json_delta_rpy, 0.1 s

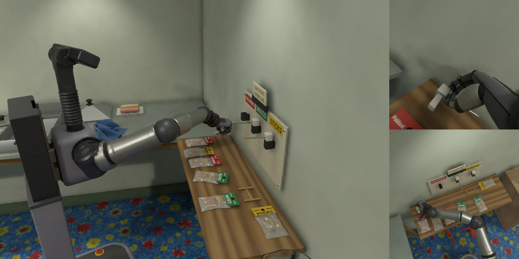R 704 -75 54, 28 27 -92, 94 -25 21, 6, tips 12 27 104, 20 51 105, 5 40 103, -9 36 47. Base. Camera -91 -1182 688, 45 79 -41, 86 -50 -2

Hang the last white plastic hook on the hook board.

{"arm": {"position": {"x": -4.4, "y": 2.2, "z": 8.6}, "rotation": {"roll": -2.8, "pitch": 0.0, "yaw": -3.0}, "grip": 0.00}}
